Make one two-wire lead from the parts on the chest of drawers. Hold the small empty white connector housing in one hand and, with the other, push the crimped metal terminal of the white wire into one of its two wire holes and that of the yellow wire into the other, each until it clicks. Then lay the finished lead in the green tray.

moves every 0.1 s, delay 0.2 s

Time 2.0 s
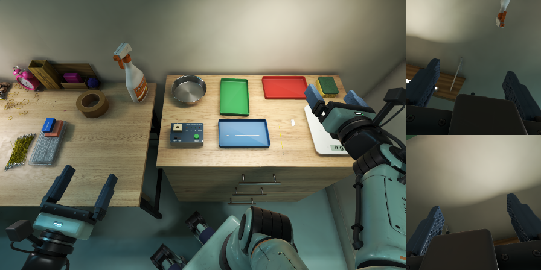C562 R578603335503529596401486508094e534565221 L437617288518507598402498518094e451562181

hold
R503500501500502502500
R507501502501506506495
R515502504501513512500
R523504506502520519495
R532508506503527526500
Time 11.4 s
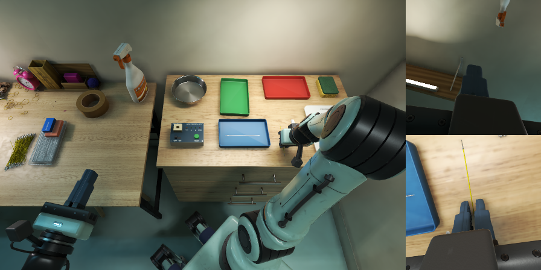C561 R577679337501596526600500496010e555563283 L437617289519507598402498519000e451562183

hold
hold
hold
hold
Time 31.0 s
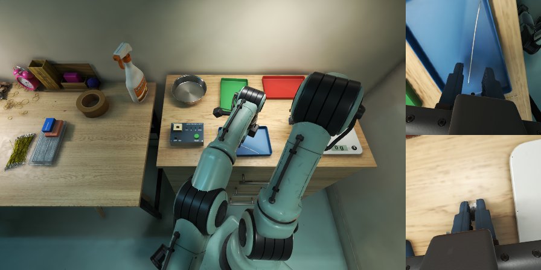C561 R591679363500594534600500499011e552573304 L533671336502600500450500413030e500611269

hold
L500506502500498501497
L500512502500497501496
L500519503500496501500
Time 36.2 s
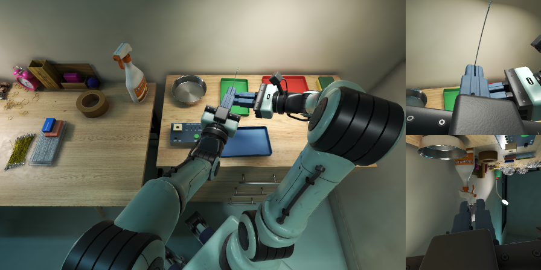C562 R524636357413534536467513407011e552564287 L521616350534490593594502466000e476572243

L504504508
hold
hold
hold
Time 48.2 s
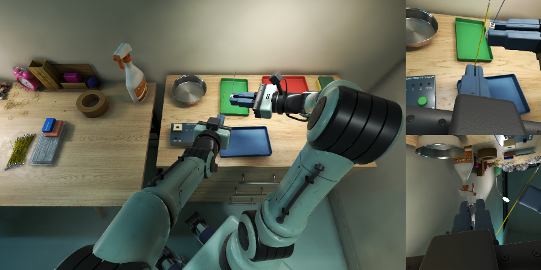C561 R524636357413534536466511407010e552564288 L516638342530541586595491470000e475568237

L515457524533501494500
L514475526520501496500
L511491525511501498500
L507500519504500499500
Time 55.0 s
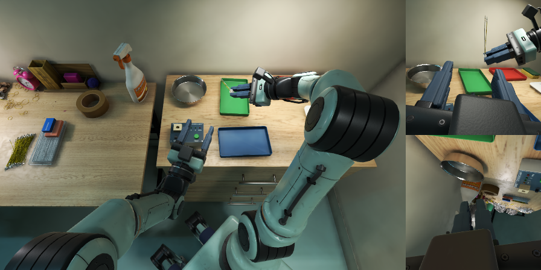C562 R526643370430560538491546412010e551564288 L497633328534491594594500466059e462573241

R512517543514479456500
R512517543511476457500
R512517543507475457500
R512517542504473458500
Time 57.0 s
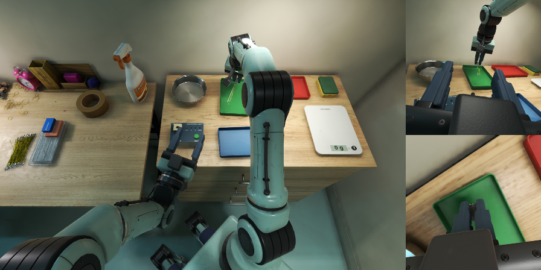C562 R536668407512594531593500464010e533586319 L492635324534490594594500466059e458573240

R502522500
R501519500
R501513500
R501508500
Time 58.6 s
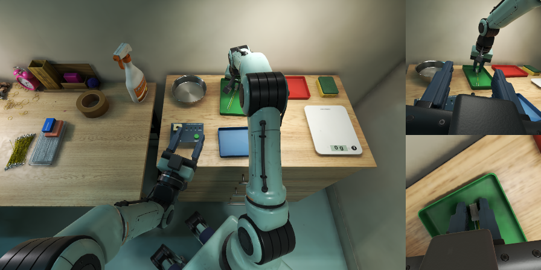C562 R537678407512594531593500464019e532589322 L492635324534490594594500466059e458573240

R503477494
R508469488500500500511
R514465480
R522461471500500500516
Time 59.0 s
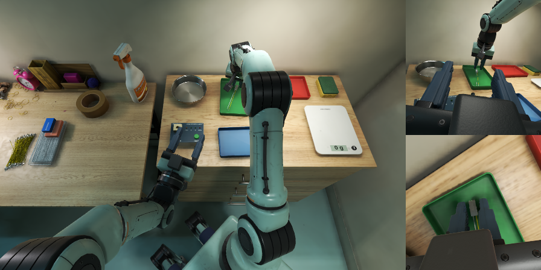C562 R538672406512594531593500464019e533587320 L492635324534490594594500466059e458573240

R529461463
R533461459500500500514
R534463459
R529468465
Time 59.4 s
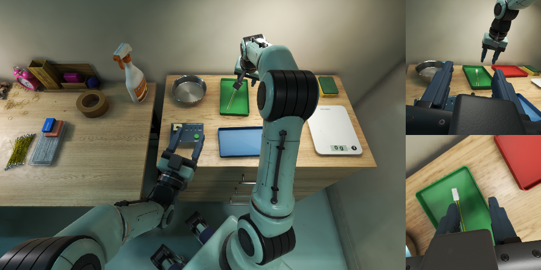C562 R546659396512594531593500464057e538577310 L492635324534490594594500466059e458573240

R522476474
R514486483
R507493492
R503498497499500500503
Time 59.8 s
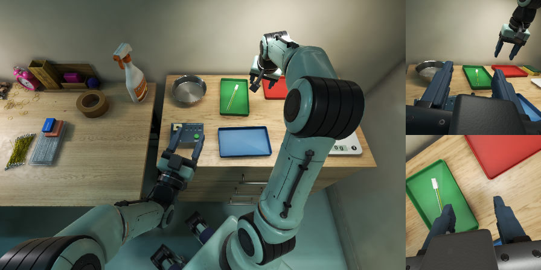C561 R556649386512594531593500464058e546568298 L493635325534490593594500465059e458573241

hold
hold
hold
hold
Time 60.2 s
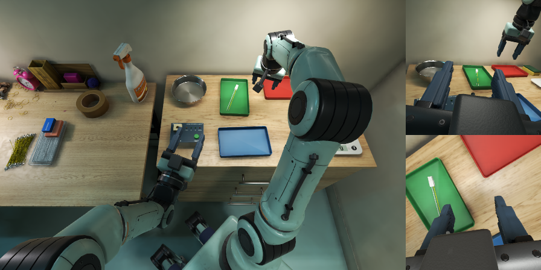C562 R556648383512594531594500465061e547567295 L492635324534490594594500466059e458573240

hold
hold
hold
hold
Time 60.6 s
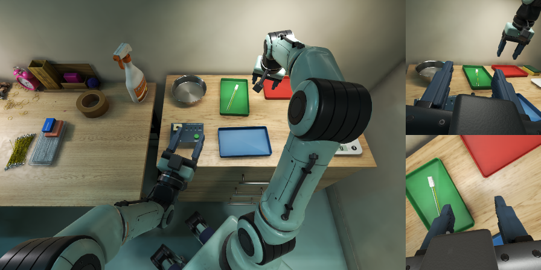C562 R556648383512595531594500465061e547567295 L492635324534490594594500466059e458573240

hold
hold
hold
hold
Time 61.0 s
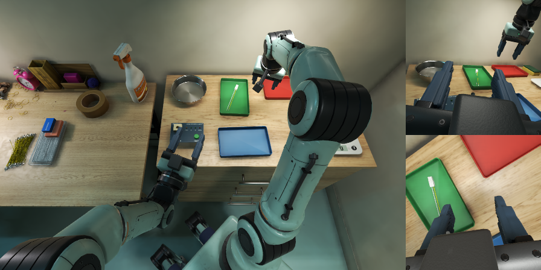C562 R556648383512594531594500465061e547567295 L492635324534490594594500466059e458573240

hold
hold
hold
hold
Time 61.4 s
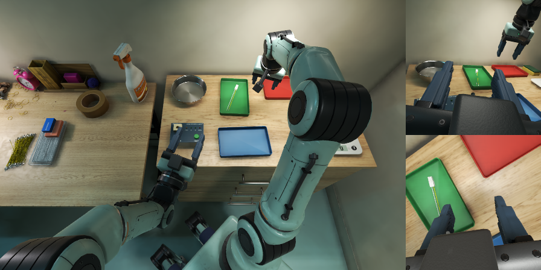C562 R556648383512594531594500465061e547567295 L492635324534490594594500466059e458573240

hold
hold
hold
hold
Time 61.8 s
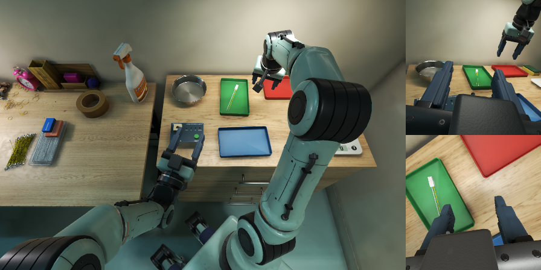C562 R556648383512594531594500465061e547567295 L492635324534490594594500466059e458573240

done
